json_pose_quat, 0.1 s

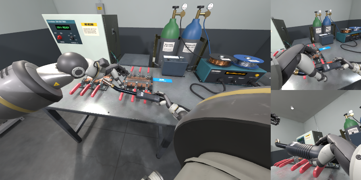R 459 -382 131, 79 58 -21, 57 -55 61, 34, tips 9 13 104, 17 61 105, 2 59 104, -9 56 102, -23 58 92. L 501 -213 313, -30 -54 -79, -73 66 -16, 76, tips 13 5 104, 18 -84 106, 3 -84 106, -10 -84 102, -23 -83 89. Head -36 40. Camera 193 -50 541, 62 -45 -64, -58 -81 0
{"right": {"position": [0.459, -0.382, 0.131], "rotation": [0.012, 0.617, 0.473, 0.630], "gripper": 0.034, "thumb": [0.009, 0.013, 0.104], "index": [0.017, 0.061, 0.105], "middle": [0.002, 0.059, 0.104], "ring": [-0.009, 0.056, 0.102], "little": [-0.023, 0.058, 0.092]}, "left": {"position": [0.501, -0.213, 0.313], "rotation": [0.257, 0.361, -0.874, 0.200], "gripper": 0.076, "thumb": [0.013, 0.005, 0.104], "index": [0.018, -0.084, 0.106], "middle": [0.003, -0.084, 0.106], "ring": [-0.010, -0.084, 0.102], "little": [-0.023, -0.083, 0.089]}, "head": [-0.621, 0.699]}

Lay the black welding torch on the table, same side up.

{"right": {"position": [0.458, -0.382, 0.133], "rotation": [0.007, 0.607, 0.475, 0.637], "gripper": 0.019, "thumb": [0.018, 0.059, 0.083], "index": [0.017, 0.041, 0.099], "middle": [0.004, 0.048, 0.101], "ring": [-0.009, 0.053, 0.101], "little": [-0.024, 0.058, 0.092]}, "left": {"position": [0.511, -0.184, 0.336], "rotation": [0.318, 0.391, -0.840, 0.200], "thumb": [0.012, 0.005, 0.104], "index": [0.018, -0.084, 0.105], "little": [-0.024, -0.084, 0.088]}}
